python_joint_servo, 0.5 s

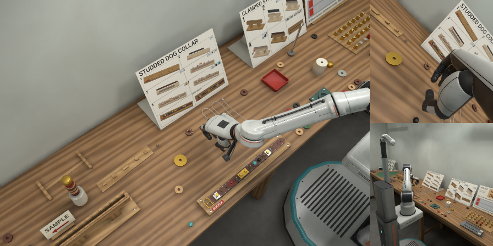R joints -54 44 74 -63 54 65, 595 543 78, 8 -6 -99, 100 6 8, 10, tips 24 44 155, 25 89 157, 9 61 105, -14 57 94, -31 55 84. Torso joints 513. Base. Camera 145 1113 1361, 40 -36 -85, -67 -74 0
arm.servo_j([-0.947, 0.770, 1.297, -1.104, 0.950, 1.138])
arm.gripper.move(0.010)
arm.move_thumb(0.024, 0.044, 0.155)
arm.move_index(0.025, 0.089, 0.157)
arm.move_middle(0.009, 0.061, 0.105)
arm.move_ring(-0.014, 0.057, 0.094)
arm.move_little(-0.031, 0.055, 0.084)
torso.move(0.513)
base.move(0.000, 0.000, 0.000)

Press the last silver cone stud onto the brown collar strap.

arm.servo_j([-0.947, 0.770, 1.296, -1.104, 0.953, 1.136])
arm.move_index(0.024, 0.089, 0.156)
arm.move_middle(0.009, 0.062, 0.105)
arm.move_ring(-0.014, 0.058, 0.093)
arm.move_little(-0.030, 0.056, 0.083)
base.move(0.006, 0.116, 0.000)
